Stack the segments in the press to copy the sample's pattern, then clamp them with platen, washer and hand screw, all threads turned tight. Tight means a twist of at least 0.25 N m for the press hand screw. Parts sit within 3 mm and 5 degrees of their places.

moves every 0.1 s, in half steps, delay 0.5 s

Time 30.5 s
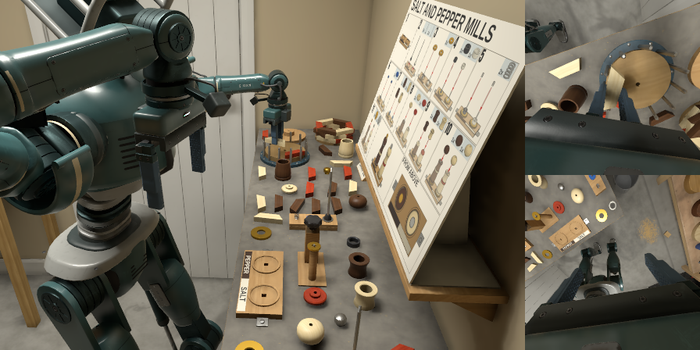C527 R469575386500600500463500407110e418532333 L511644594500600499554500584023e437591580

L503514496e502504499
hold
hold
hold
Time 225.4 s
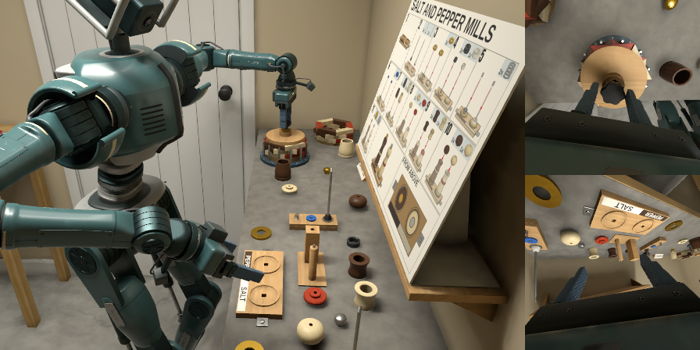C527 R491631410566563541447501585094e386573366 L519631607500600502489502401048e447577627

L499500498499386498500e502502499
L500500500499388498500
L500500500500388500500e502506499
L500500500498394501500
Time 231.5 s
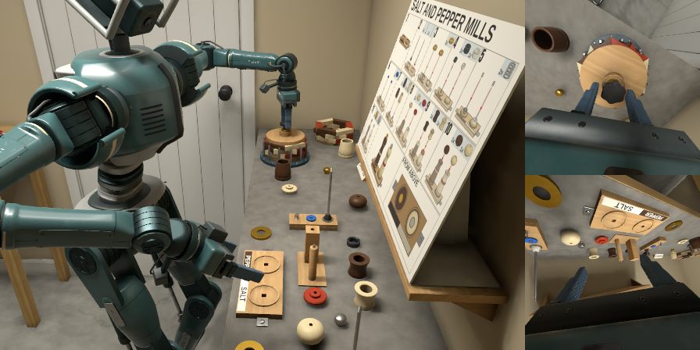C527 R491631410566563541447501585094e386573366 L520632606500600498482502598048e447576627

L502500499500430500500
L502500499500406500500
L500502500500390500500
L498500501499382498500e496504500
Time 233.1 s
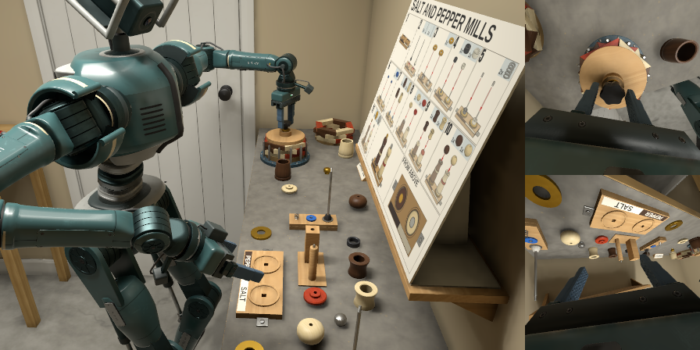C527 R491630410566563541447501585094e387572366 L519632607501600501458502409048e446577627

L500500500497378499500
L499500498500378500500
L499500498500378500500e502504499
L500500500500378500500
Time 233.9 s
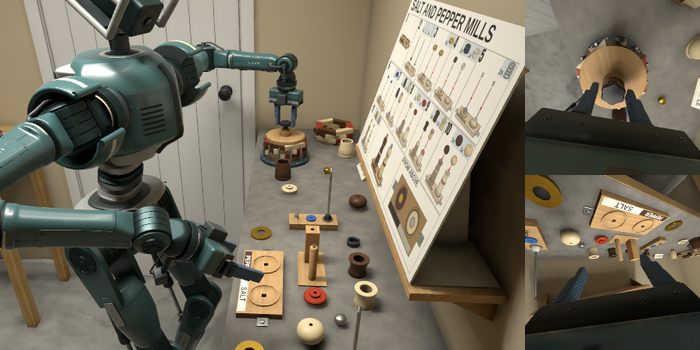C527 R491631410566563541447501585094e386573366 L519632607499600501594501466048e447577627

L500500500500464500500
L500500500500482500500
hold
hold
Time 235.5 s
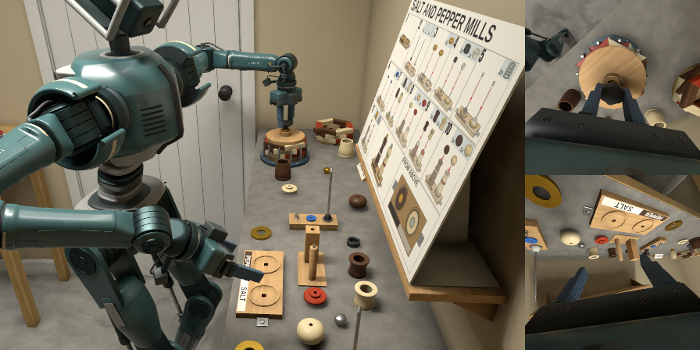C527 R491631411566563541447501585094e386573366 L519632607500600499582501558035e447577627

L497500499503622501500
L497500499503622501500e500502500
L497500499504622500500
L497500499504624500500
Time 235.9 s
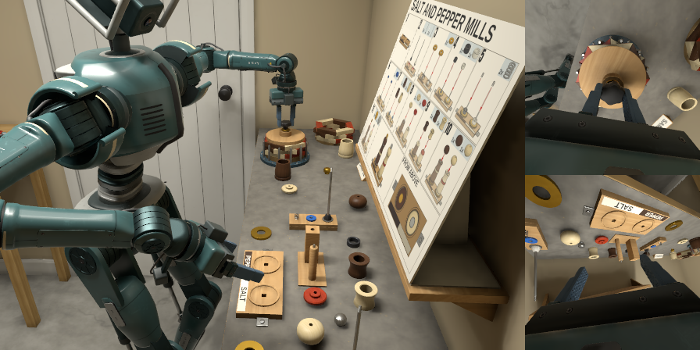C527 R491631410566563541447501585094e386573366 L519632607499600499600501508035e447578627

L497500499504622500500e498498501
L497500499504624500500
L498500501504622498500e496502500
L498500501504624498500
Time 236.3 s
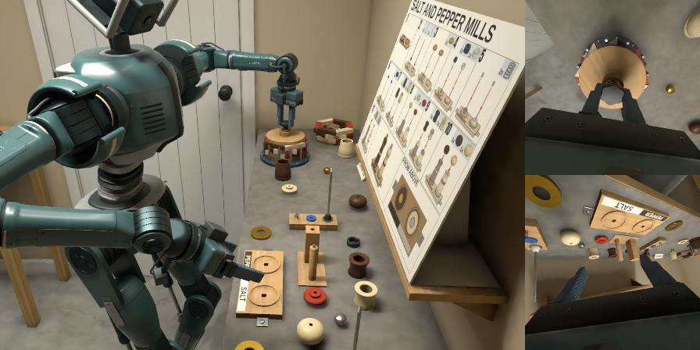C527 R491631410566563541447501585094e387572366 L519632607499600500569500428035e447577627

L498500501504624498500e496502500
L498500501504624498500
L498500501504620498500
L498500501503622497500e496500500
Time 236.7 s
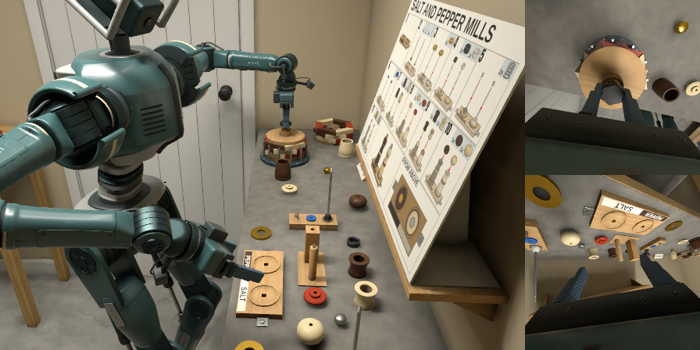C527 R491631410566563541447501585094e386573366 L520632607500600500487500401035e447577627

L498500501503624497500
L498500501503622497500e496502500
L498500501503624497500
L500500500501620497500e496504500
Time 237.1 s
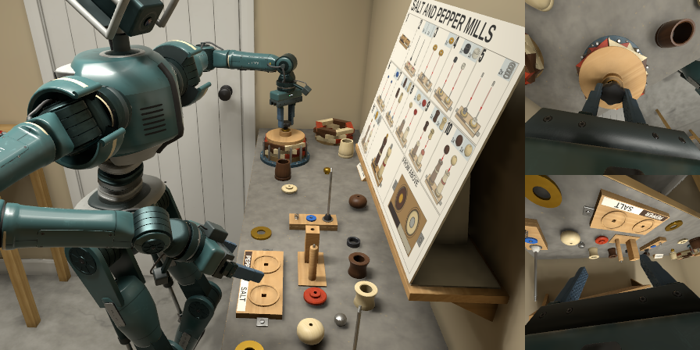C527 R491631410566563541447501585094e387573366 L519632606500600500415500448035e447577627

L500500500501616497500
L500500500501604497500
L500500500501586497500
L500500500499560498500e494504501
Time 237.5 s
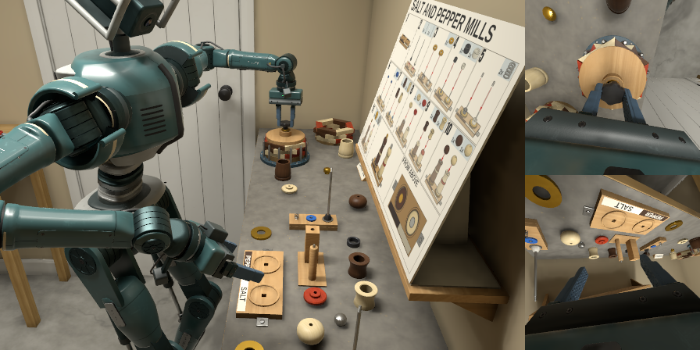C527 R491631410566563541447501585094e386573366 L519632606500600499410501545035e446576627

L500500500499536498500
L500500500499518498500
hold
hold
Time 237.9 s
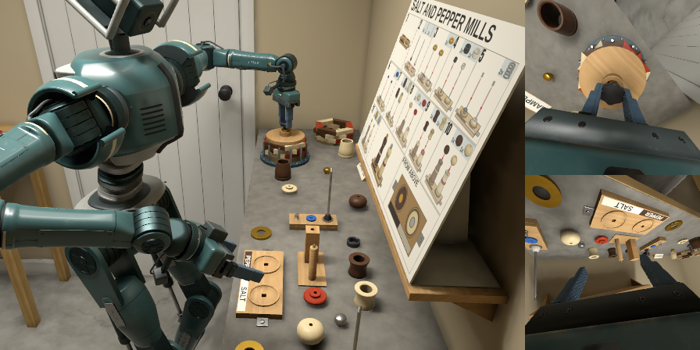C527 R491631410566563541447501585094e387573366 L519632607500600499465501594035e447576627

L500500500499500498513
hold
hold
hold
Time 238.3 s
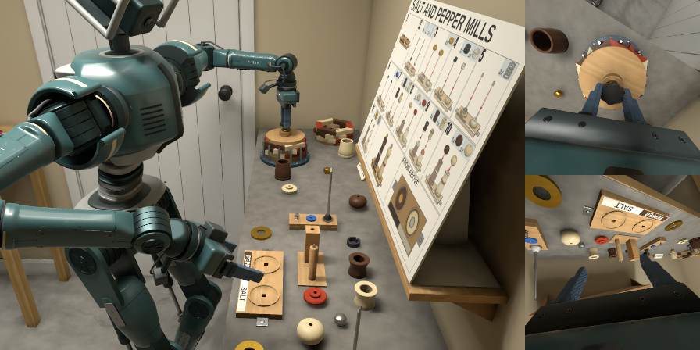C527 R491631410566563541447501585094e386573366 L519632607500600499482501598035e447576627

hold
hold
L500500500499490498500
L500500500499478498500
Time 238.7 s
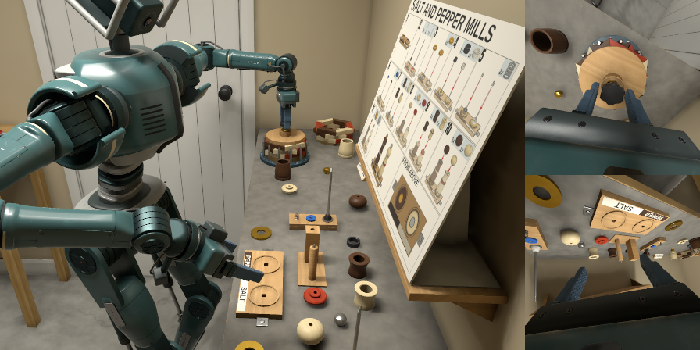C527 R491631410566563541447501585094e386573366 L519632607500600499482501598048e446576627

L500500500500458500500
L500500500500438500500
L500500500500416500500e502502499
L500500500500400500500
L500500500498390501500e502504499
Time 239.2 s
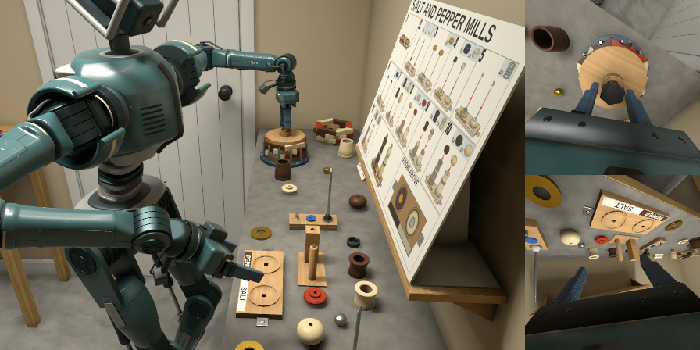C527 R491631410566563541447501585094e386573366 L519632607501600498477502597048e446576627

L500500500497388499500
L501500502499388498500e502502499
L500500500500386500500
L500500500500386500500e500504500
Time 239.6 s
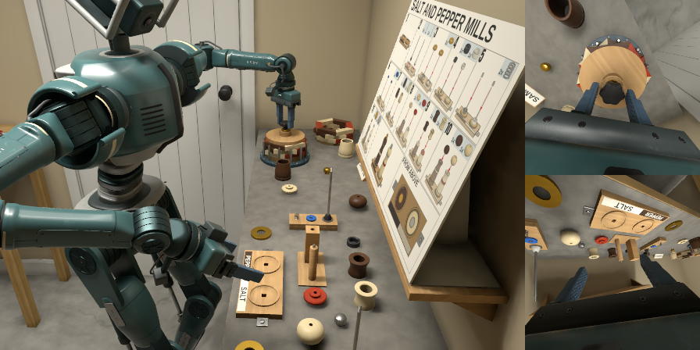C527 R491631410566563541447501585094e386573366 L519632607502600499432502574048e446576627

L500500500500386500500
L500500500499386498500
L500500500497386499500e502504499
L500500500497386499500
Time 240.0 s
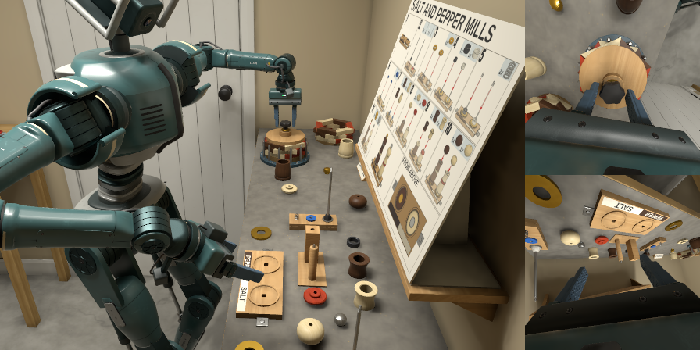C527 R491631410566563541447501585094e386573366 L519632607502600500400502491048e446576627

L500500500500388500500
L500500500500386500500e508502499
L500500500500386500500
L500500500500386500500
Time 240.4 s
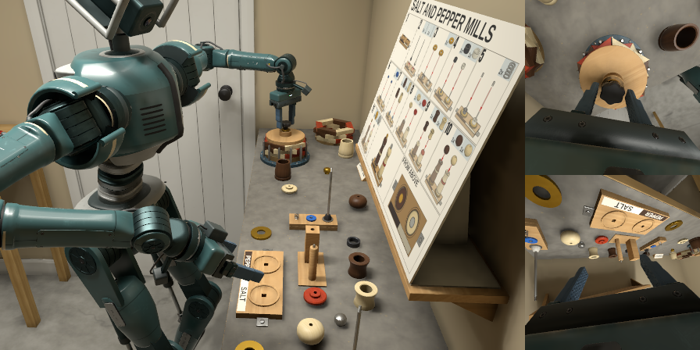C527 R491631410566563541447501585094e386573366 L519632607501600502433502426048e446576627

L500500500500386500500e500504500
L500500500499384498500
L500500500499388498500
L500500500498386501500e500504500
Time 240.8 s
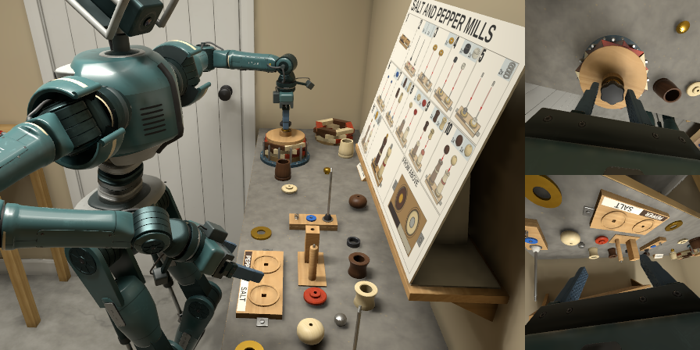C527 R491631410566563541447501585094e386573366 L519632607500600502519502402048e447577627

L500500500498386501500
L499500498500388500500
L499500498500394500500
L502498499499408498500e496504500
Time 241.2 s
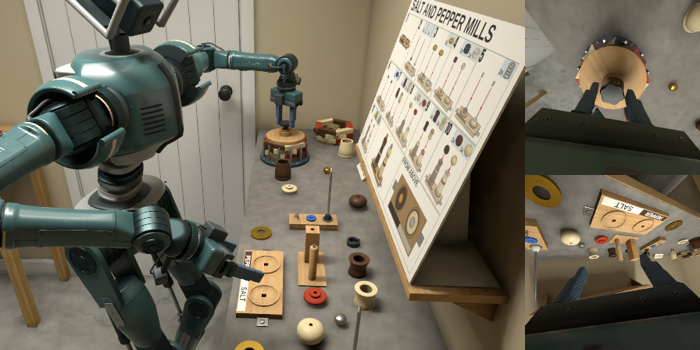C527 R491631410566563541447501585094e387573366 L519632607499600501586501448048e447577627

L500500500500424500500
L500500500500446500500
L500500500500468500500
L500500500500486500500
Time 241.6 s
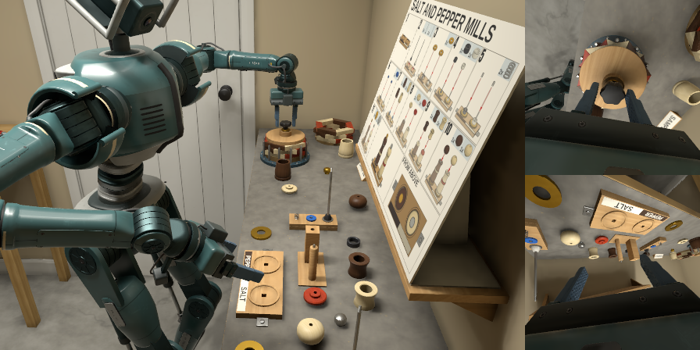C527 R491631410566563541447501585094e387573366 L519632607498600500598502518048e447577627

hold
hold
hold
L500500500500500500460
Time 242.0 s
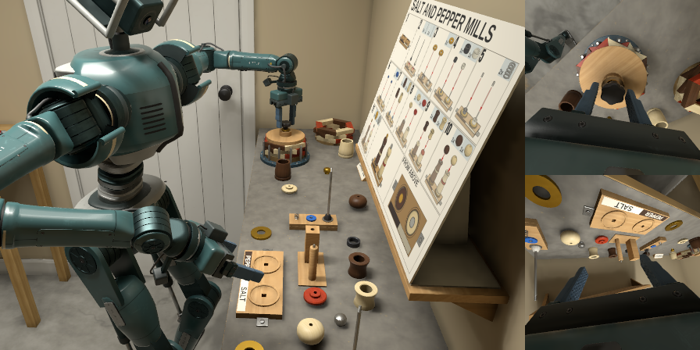C527 R491631410566563541447501585094e387572366 L519632607499600499577501564048e447578627

L500500500500500500460
L500500500500500500460
L500500500500500500462
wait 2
L499500498500506500500
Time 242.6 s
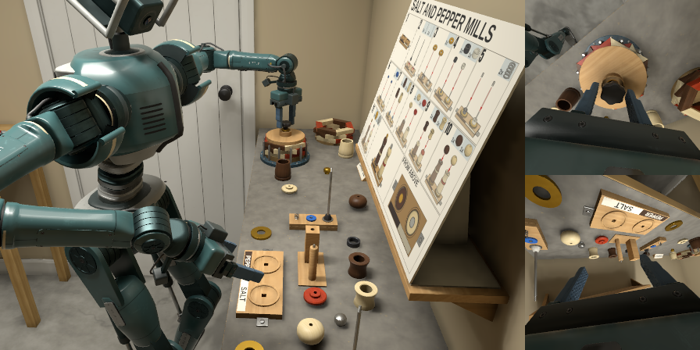C527 R491631410566563541447501585094e387572366 L519632607499600499576501565048e447578627

L499500498500514500500
L499500498500532500500
L499500498500552500500e500504500
L499500498500574500500
L500500500500594500500
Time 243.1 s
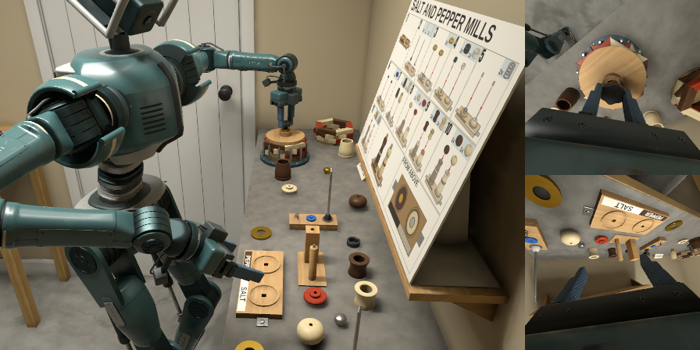C527 R491631410566563541447501585094e387572366 L519632607499600499576501565035e447577627

L500500500500606500500e500500500
L500500500501612502500
L500500500501614502500
L500500500503614501500e500500500
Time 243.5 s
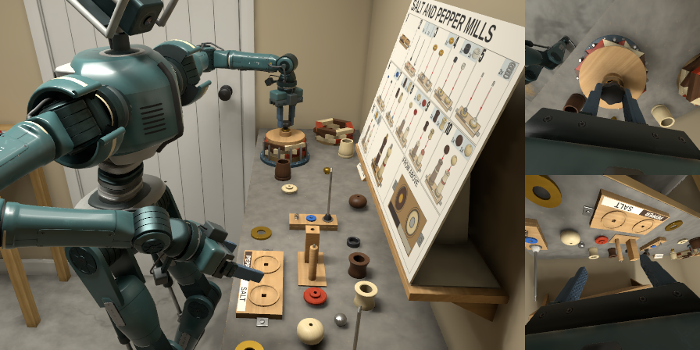C527 R491631410566563541447501585094e387573366 L519632607499600499591501541035e447578627

L500500500503614501500
L500500500503612501500
L500500500503614501500e498498501
L500500500503612501500
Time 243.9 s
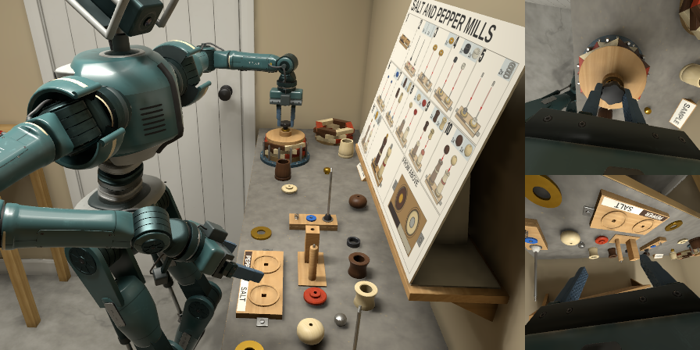C527 R491631410566563541447501585094e386573366 L519632607499600500594501466035e447577627

L500500500504614498500e496504500
L500500500504614498500
L500500500504614498500
L500500500504614498500e496502500
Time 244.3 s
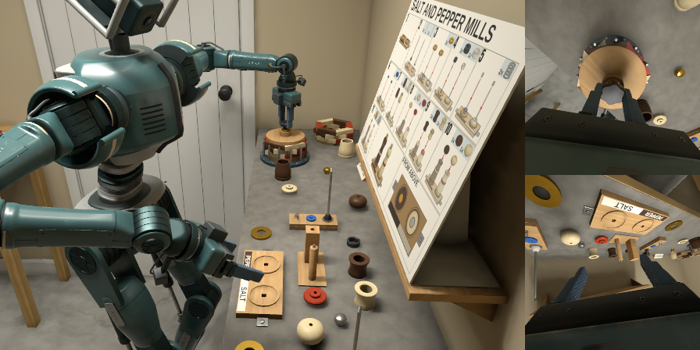C527 R491631410566563541447501585094e387573366 L519632607499600500538501407035e447577627

L500500500504614498500
L500500500504614498500
L502500499504612498500e498500501
L502500499503612497500
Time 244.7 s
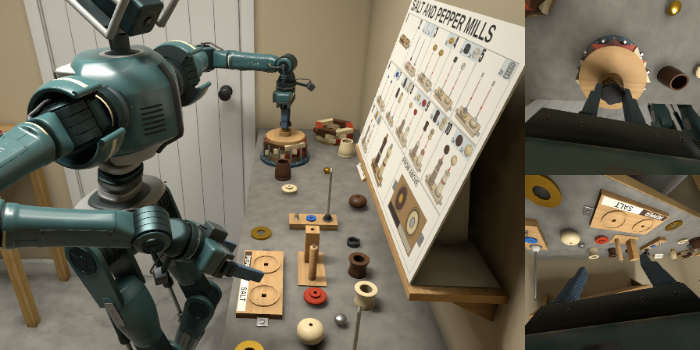C527 R491630410566563541447501585094e387573366 L519632607500600500456500410035e446576627

L502500499503616497500
L502500499503616497500e496502500
L502500499501612497500
L502500499501610497500
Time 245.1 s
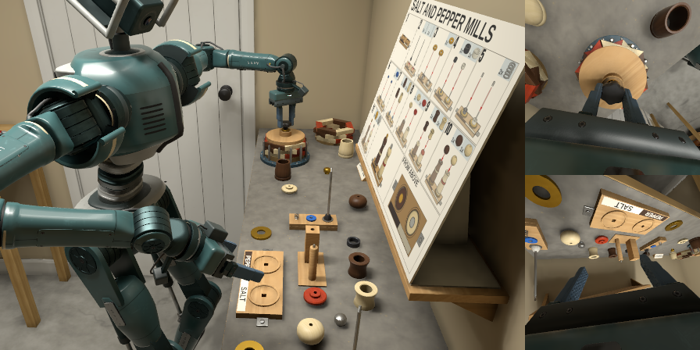C527 R491631410566563541447501585094e387573366 L519632607501600499404500472035e446576627

L500500500501600497500e494502501
L500500500501586497500
L502500499500562496500
L502500499500542496500
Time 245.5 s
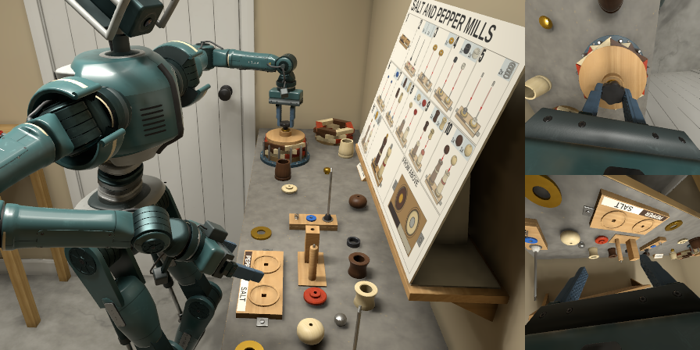C527 R491630410566563541447501585094e386573366 L519632607500600499410501544035e446576627

L502500499498524496500
hold
hold
hold
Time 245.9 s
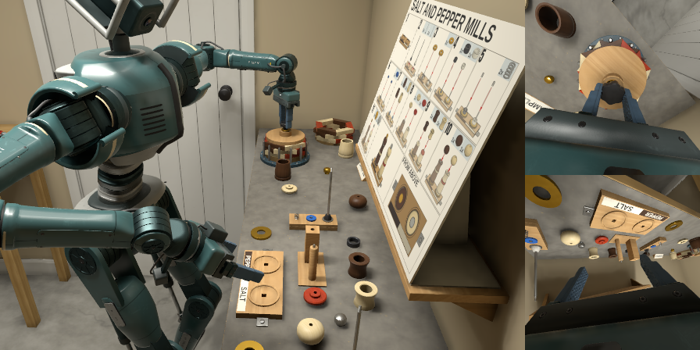C527 R491631410566563541447501585094e386573366 L519632607500600499462501593035e447576627

L502500499499500498513
hold
L500500500
hold
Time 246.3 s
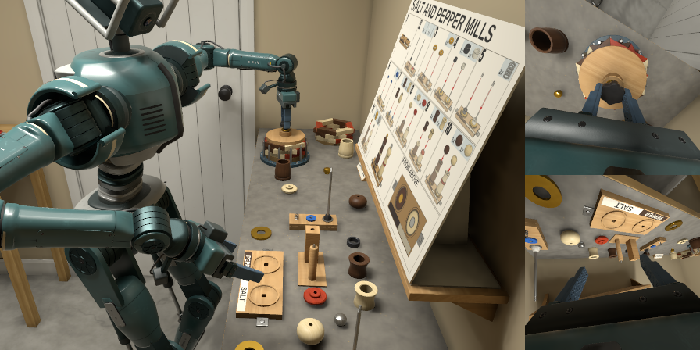C527 R491631410566563541447501585094e386573366 L519632607500600499482501598035e447576627

hold
hold
L500500500500488500500
L500500500500474500500
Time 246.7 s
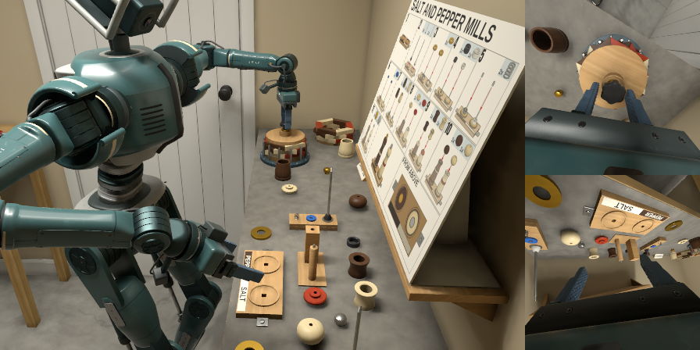C527 R491631410566563541447501585094e386573366 L520632606500600499482501598048e447576627

L500500500499452498500e496506500
L500500500499430498500
L500500500500408500500
L500500500500390500500e502502499
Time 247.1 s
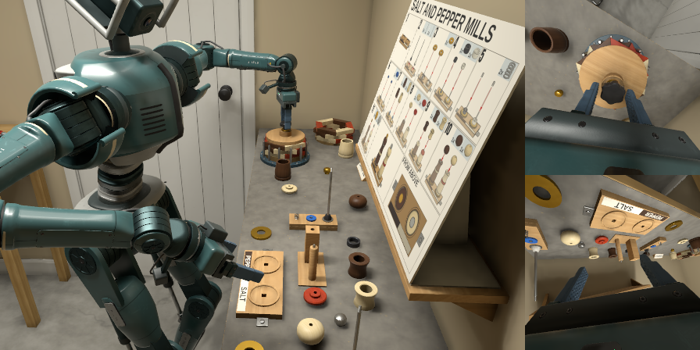C527 R491631410566563541447501585094e386573366 L519632607500600498479502598048e446576627

L500500500500380500500
L500500500499378498500e502502499
L500500500497378499500
L500500500497378499500e502504499
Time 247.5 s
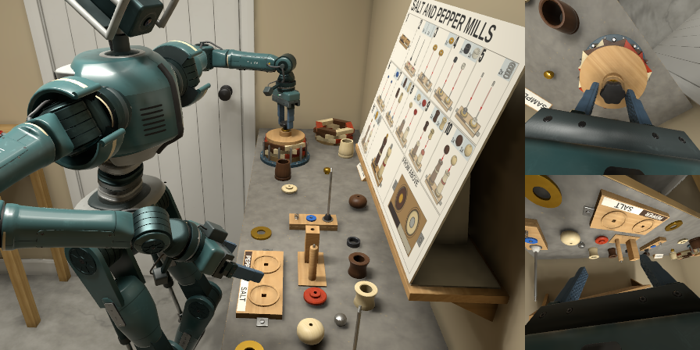C527 R491631410566563541447501585094e386573366 L519632607502600499443502582048e446576627

L499500503500378500500
L498500501500380500500e502504499
L500500500500378500500
L500500500499376498500
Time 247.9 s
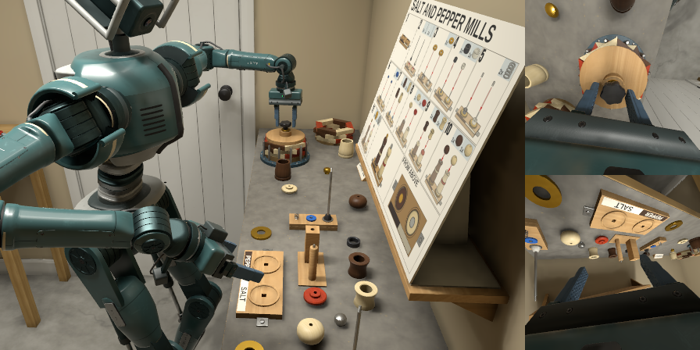C527 R491631410566563541447501585094e386573366 L520632606502600500401502510048e446576627

L500500500499380498500e502504499
L500500500497378499500
L500500500497376499500
L498500501500378500500e500504500
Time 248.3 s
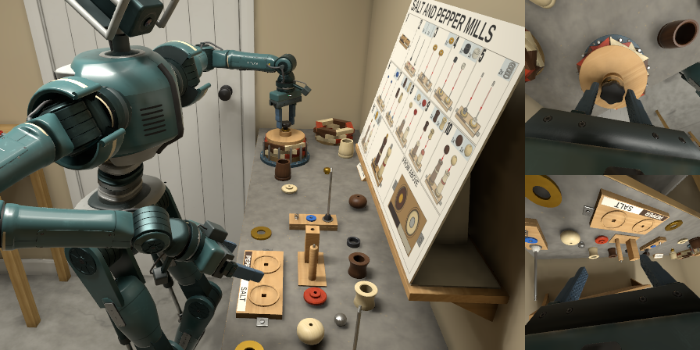C527 R491630410566563541447501585094e386573366 L519632607501600501430502428048e446577627

L499500498500380500500
L500500500500378500500
L500500500498378501500e500504500
L500500500498378501500
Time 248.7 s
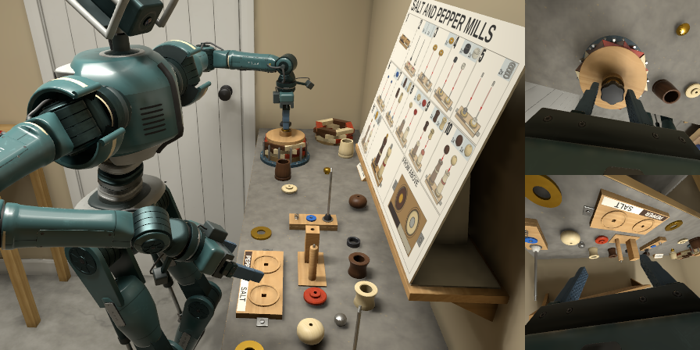C527 R491631410566563541447501585094e387573366 L519632607500600501512501401048e447577627

L500500500500378500500
L499500498500384500500e500500500
L499500498499396498500
L500500500499414498500
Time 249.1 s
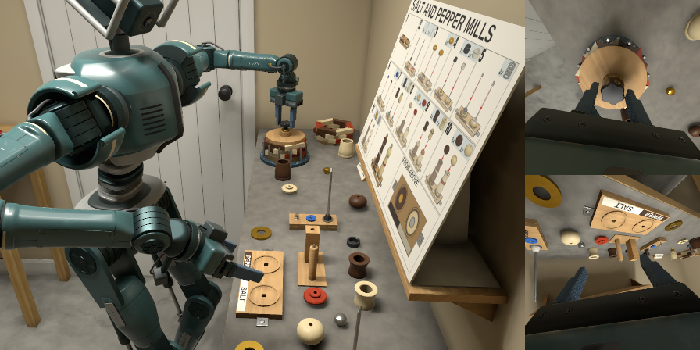C527 R491631410566563541447501585094e387573366 L519632607499600501585502447048e447577627

L500500500500442500500
L500500500500464500500e502504499
L500500500500482500500
hold
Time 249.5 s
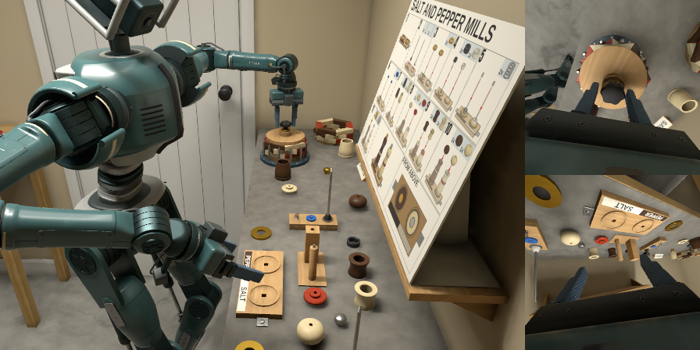C527 R491631410566563541447501585094e386573366 L519632606499600499592501539048e447578627

hold
hold
L500500500500500500460
L500500500500500500460
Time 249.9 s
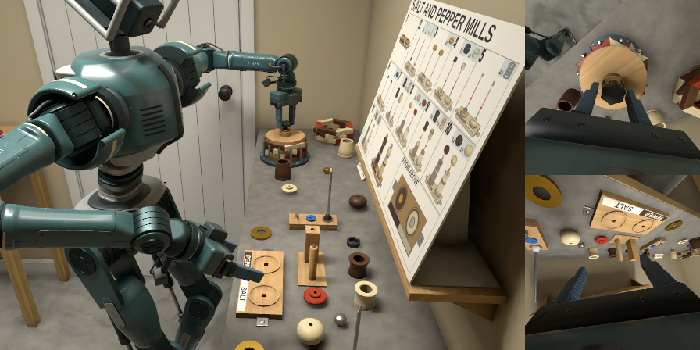C527 R491631410566563541447501585094e386573366 L519632606499600499576501565048e447578627

L500500500500500500460
L500500500500502500462
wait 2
L499500498498504501500
L499500498498514501500
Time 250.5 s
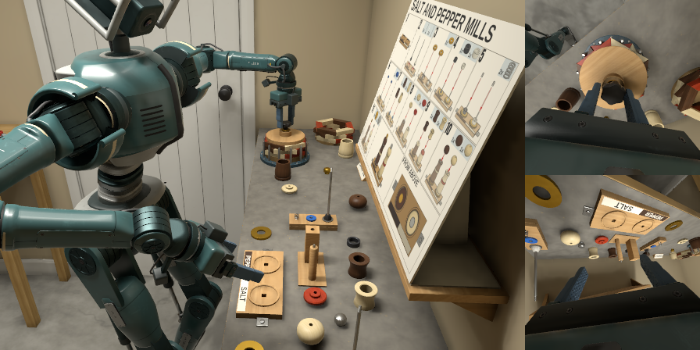C527 R491631410566563541447501585094e386574366 L519632607500600499576501565036e447578627

L499500498500532500500
L499500498501554502500
L499500498501576502500e500502500
L497500499501596502500
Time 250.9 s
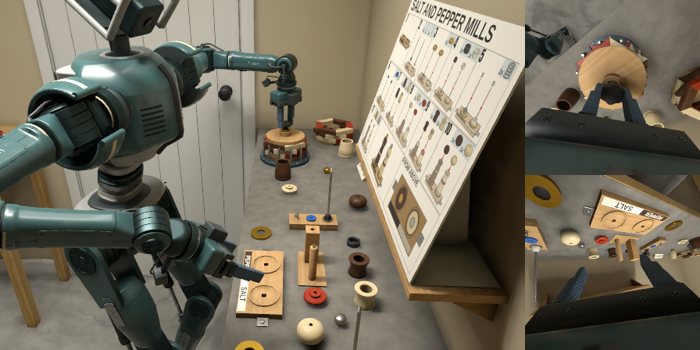C527 R491631410566563541447501585094e386574366 L519632607500600499576501565035e447578627

L497500499501608502500
L497500499503614501500e500500500
L497500499503618501500
L497500499503616501500
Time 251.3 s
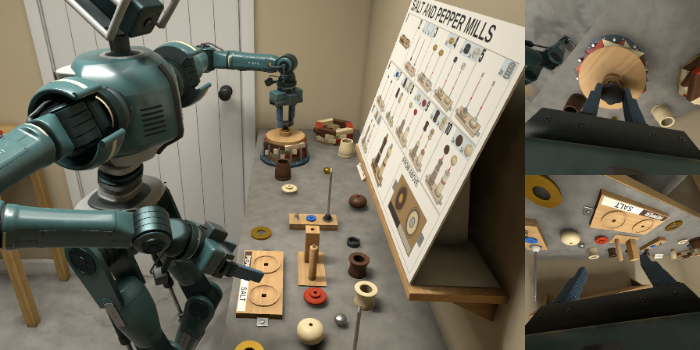C527 R491631411566563541447501585094e386574366 L519632607499600499589501546035e447577627

L497500499503618501500e500500500
L497500499504616500500
L498500501504616500500
L498500501504616498500e494500501
